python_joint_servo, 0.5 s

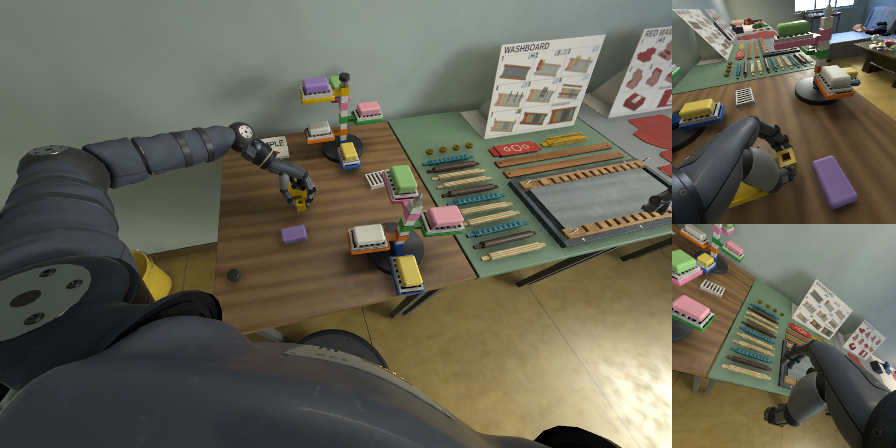R joints 38 102 -23 119 100 -63 11, 430 -400 1100, 0 0 -100, 97 25 0, 70, tips 15 4 125, 23 89 126, 6 89 125, -10 40 66, -22 39 59. L joints 68 62 -87 88 129 -60 -40, 467 245 861, -43 -29 -86, -56 83 0, 20, tips 15 -30 124, 24 -65 125, 7 -66 125, -10 -41 57, -21 -40 53. Torso joints 678. Base. Head 18 57. Camera 117 22 1376, 51 17 -84, 31 -95 0
right.servo_j([0.667, 1.788, -0.393, 2.083, 1.743, -1.092, 0.185])
right.gripper.move(0.070)
right.move_thumb(0.015, 0.004, 0.125)
right.move_index(0.023, 0.089, 0.126)
right.move_middle(0.006, 0.089, 0.125)
right.move_ring(-0.010, 0.040, 0.066)
right.move_little(-0.022, 0.039, 0.059)
left.servo_j([1.183, 1.089, -1.515, 1.532, 2.254, -1.039, -0.690])
left.gripper.move(0.020)
left.move_thumb(0.015, -0.030, 0.124)
left.move_index(0.024, -0.065, 0.125)
left.move_middle(0.007, -0.066, 0.125)
left.move_ring(-0.010, -0.041, 0.057)
left.move_little(-0.021, -0.040, 0.053)
torso.move(0.678)
base.move(0.000, 0.000, 0.000)
head.move(0.314, 1.001)

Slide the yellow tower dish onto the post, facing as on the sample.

right.servo_j([0.667, 1.787, -0.393, 2.082, 1.744, -1.092, 0.185])
right.move_middle(0.006, 0.088, 0.125)
right.move_ring(-0.010, 0.041, 0.066)
right.move_little(-0.021, 0.039, 0.060)
left.servo_j([1.386, 1.121, -1.542, 1.859, 1.947, -0.766, 0.081])
left.gripper.move(0.005)
left.move_thumb(0.019, -0.057, 0.114)
left.move_index(0.022, -0.050, 0.120)
left.move_middle(0.006, -0.052, 0.119)
left.move_ring(-0.010, -0.042, 0.056)
left.move_little(-0.022, -0.041, 0.051)
